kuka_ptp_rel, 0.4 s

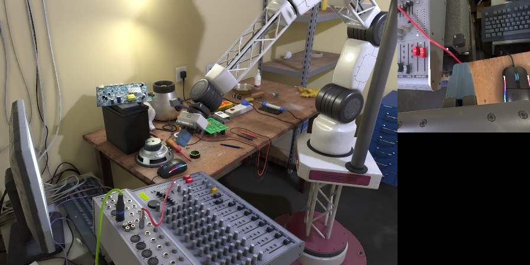R joints -36 -17 64 86 86 22 86, 622 531 935, 32 69 -65, 84 -52 -14, 0. Camera 369 1422 1423, 19 -88 -44, -98 -21 -1

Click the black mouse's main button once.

PTP_REL {A1 4.03, A2 0.38, A3 -1.79, A4 3.99, A5 -2.45, A6 1.78, A7 1.65}
